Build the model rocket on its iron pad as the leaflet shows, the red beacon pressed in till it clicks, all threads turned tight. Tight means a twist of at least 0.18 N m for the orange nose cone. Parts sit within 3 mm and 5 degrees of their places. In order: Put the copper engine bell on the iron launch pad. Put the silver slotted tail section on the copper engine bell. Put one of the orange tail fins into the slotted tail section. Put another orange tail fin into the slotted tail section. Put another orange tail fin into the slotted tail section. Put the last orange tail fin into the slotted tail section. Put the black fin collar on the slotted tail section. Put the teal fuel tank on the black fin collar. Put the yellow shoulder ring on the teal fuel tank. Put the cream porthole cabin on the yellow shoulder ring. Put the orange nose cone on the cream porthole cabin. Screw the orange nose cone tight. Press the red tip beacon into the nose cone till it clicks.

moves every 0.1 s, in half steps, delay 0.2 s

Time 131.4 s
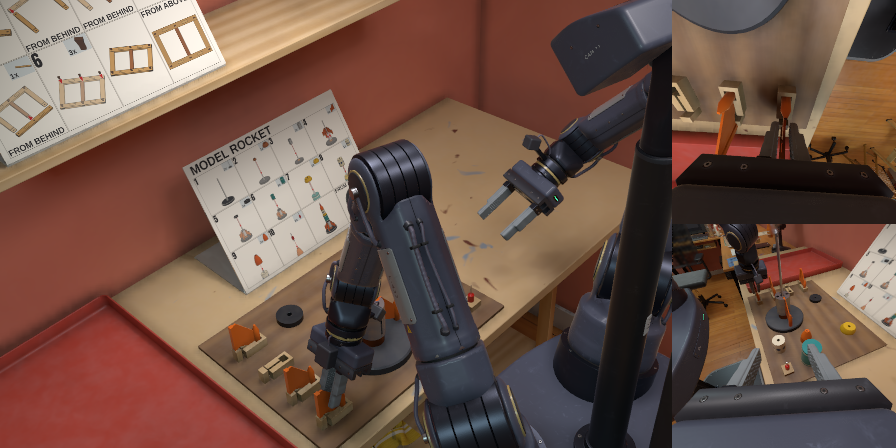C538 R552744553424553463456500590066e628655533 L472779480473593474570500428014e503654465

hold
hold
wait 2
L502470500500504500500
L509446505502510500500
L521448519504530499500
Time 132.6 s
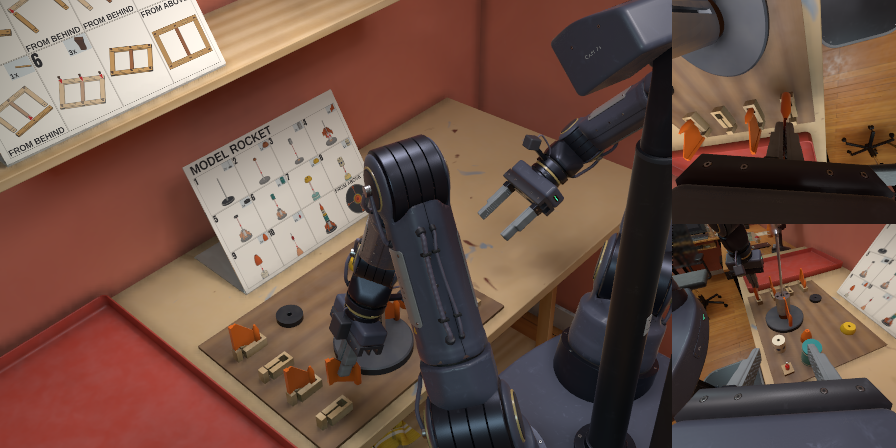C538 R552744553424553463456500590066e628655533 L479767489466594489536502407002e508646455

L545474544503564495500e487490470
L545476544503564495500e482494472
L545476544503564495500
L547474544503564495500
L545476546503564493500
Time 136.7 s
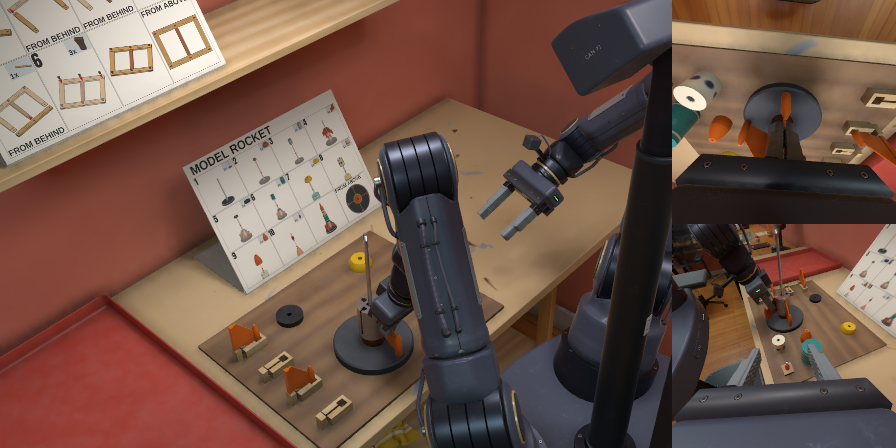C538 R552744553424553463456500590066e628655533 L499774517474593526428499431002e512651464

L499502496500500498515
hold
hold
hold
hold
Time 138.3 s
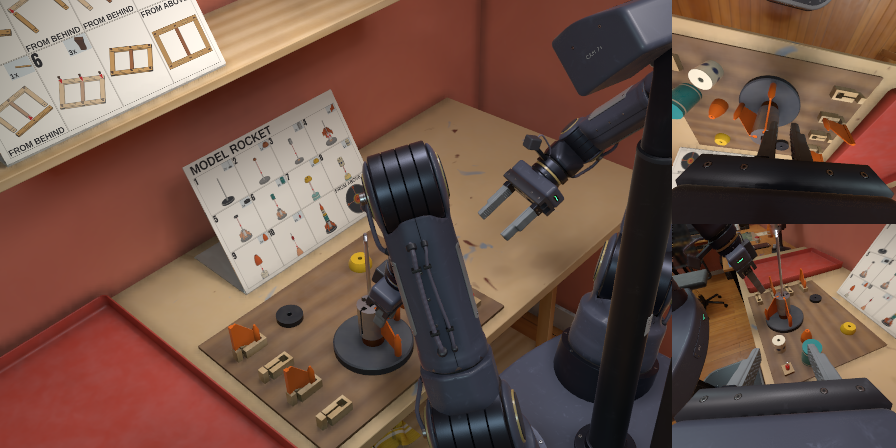C538 R552744553424553463456500590066e628655533 L496757507471593523438500422017e507642445

L424492440500462500500
L423492443500462502500
L423494447498462502500
L429496456498462500500
L431498470500462500500
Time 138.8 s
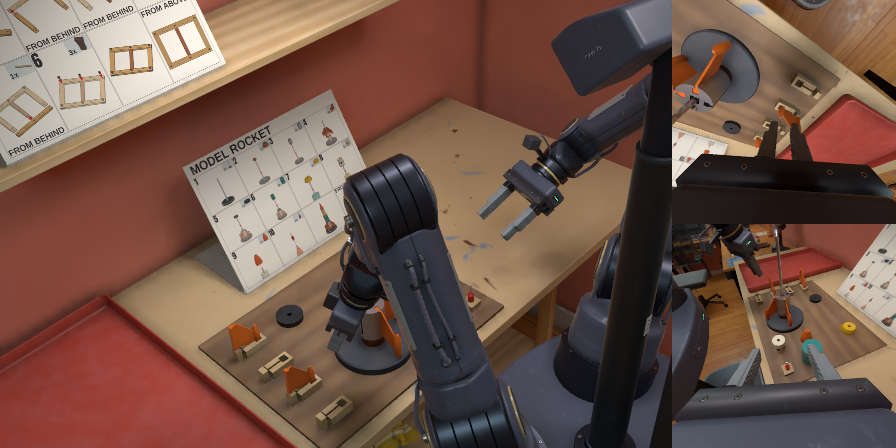C538 R552744553424553463456500590066e628655533 L475755492465593511468500405017e502641436

L433500484500462502500
L439506501500462502500
L444508516500462502503
L448512532500462500500
L452514546500462500505
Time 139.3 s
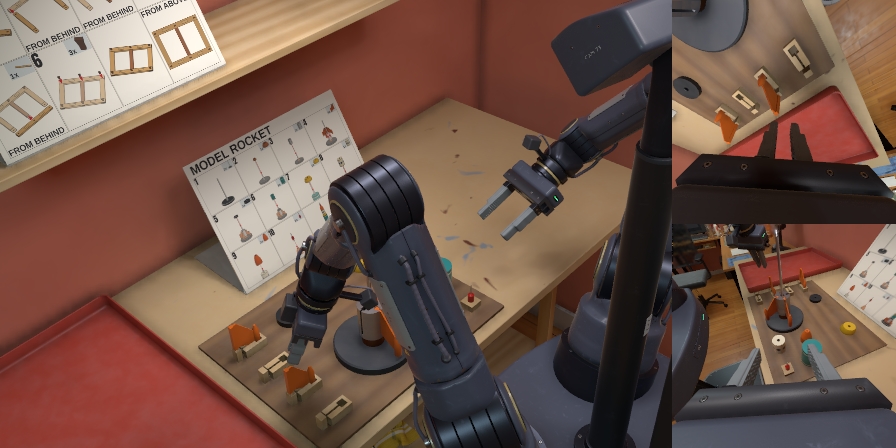C538 R552744553424553463456500590066e628655533 L457756488463593498504499400017e498643439

L457518561500464502500
L460520571500464502500
L461522577502462502500
L461522577502462502503
L461522577500464500500
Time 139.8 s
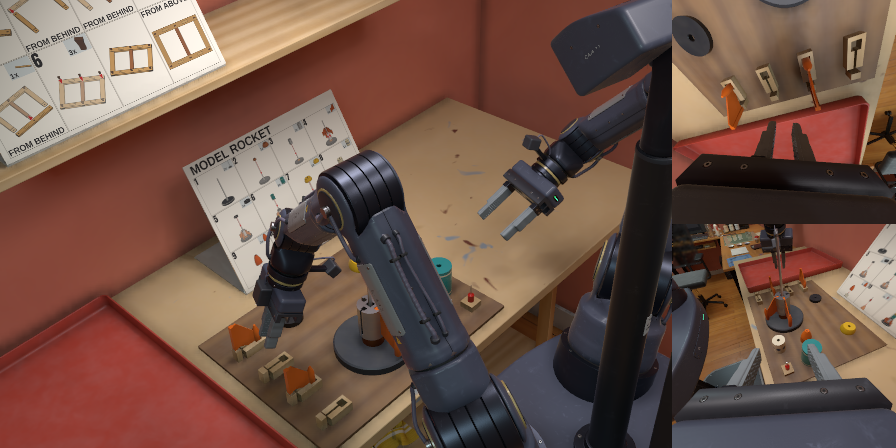C538 R552744553424553463456500590066e628655533 L444761504466593485539499408022e493653459

L463520576500464500500
L466518570502468502500
L472514555502474502500
L484508531500486502500
hold
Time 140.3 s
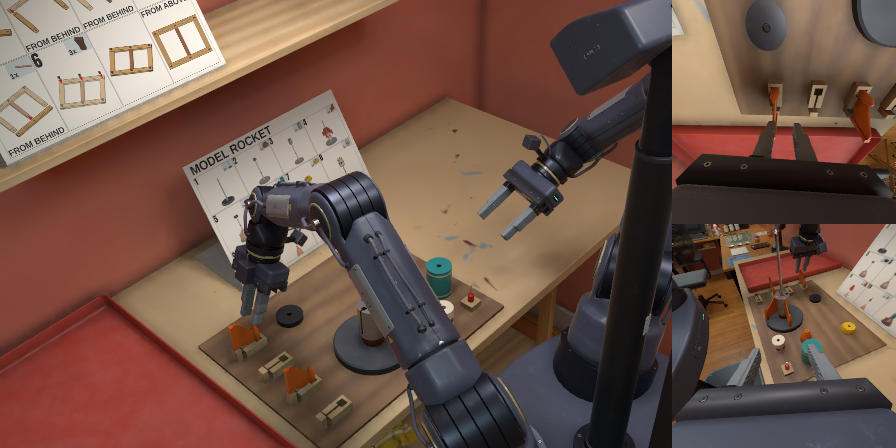C538 R552744553424553463456500590066e628655532 L435767524473593475567499425025e488674478

hold
L499496496502500500500
hold
L497504496
L490530489
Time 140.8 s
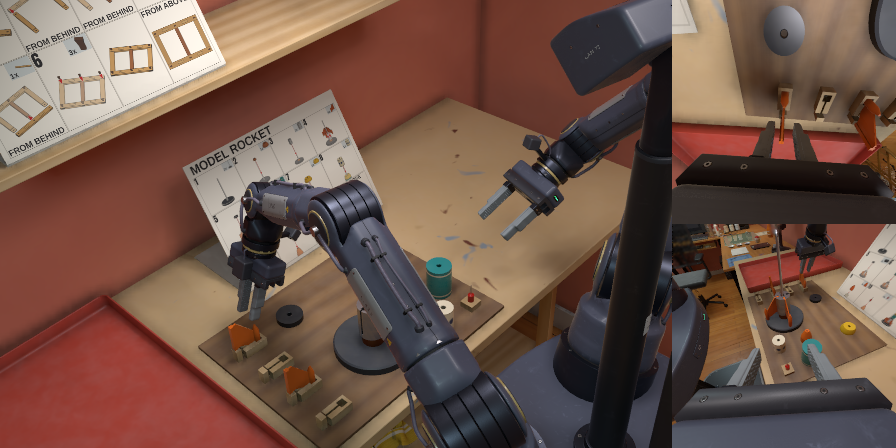C538 R552744553424553463456500590066e628655532 L433767527473593474570500428025e487680481

L481554483500502500489
L481556481
L486536486502500502500e484516498
L495518491
hold
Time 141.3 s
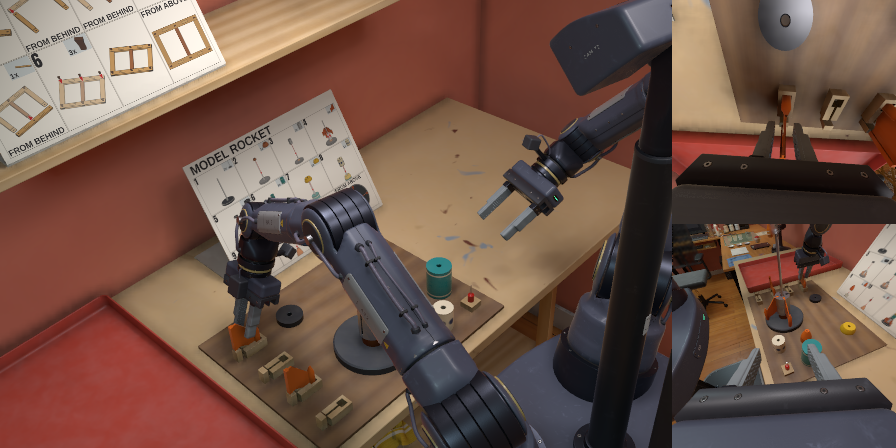C538 R551744553424553463456500590066e628655533 L430778524473593474569500428024e484684482

hold
L500498498500500500486
hold
hold
hold
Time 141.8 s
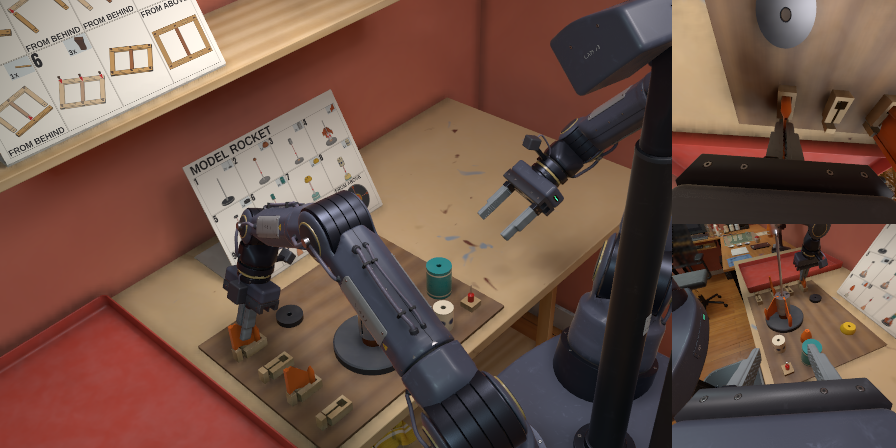C538 R552744553424553463456500590066e628655532 L430779523473593474569500428003e483685482

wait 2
L504474497500504500500
L508450497500510498500
L518452495500528498500
L525472494500548498500
L529482494500558498500
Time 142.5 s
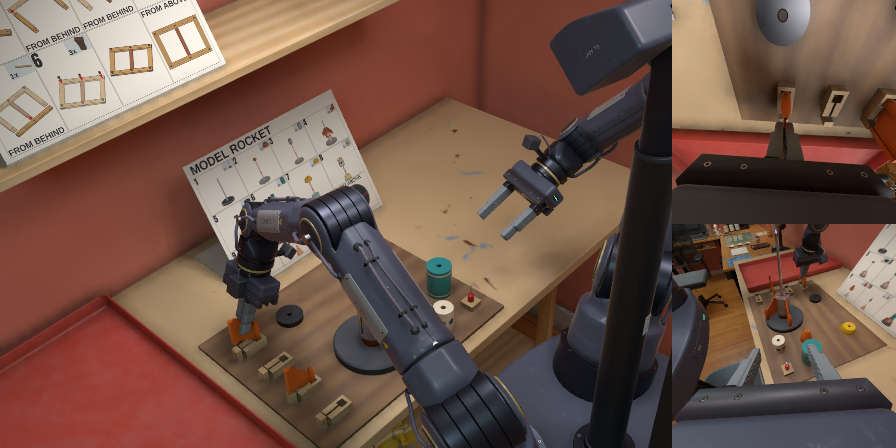C538 R551744553424553463456500590066e628655533 L430774523472593475567500426002e484681480

L529486492499560496500
L531486493499562496500
L531488493498562498500
L533488493498562498500
L533488493500562498500
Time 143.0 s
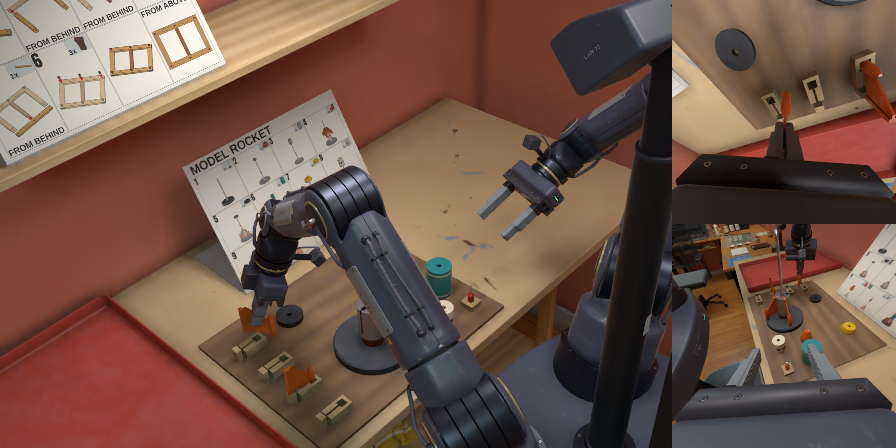C538 R552744553424553463456500590066e628655533 L438768522465593491520498402002e487667471

L533486493500562498500
L533486491498560498500e483478452
L533486491498562498500
L533488493498562498500
L535488493498562498500
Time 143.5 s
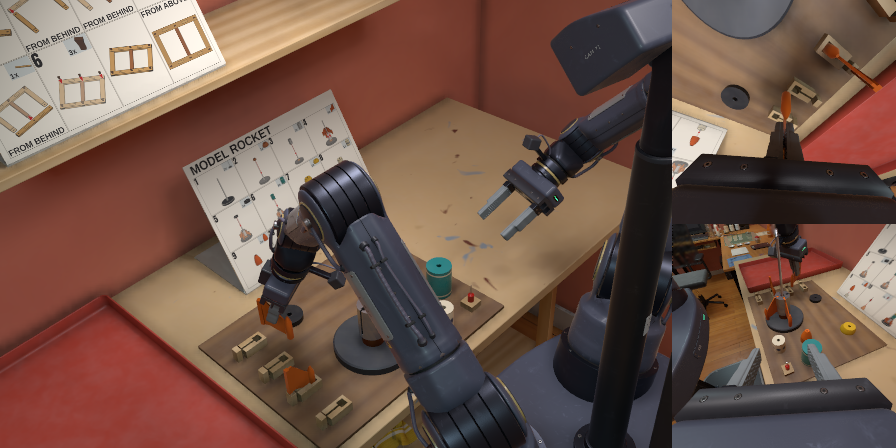C538 R552744553424553463456500590066e628655533 L447765521467594510463497407002e486658460

L537488492498562498500
L537486490498562500500
L537486490498562500500
L535488491498562500500
L535488491498562500500
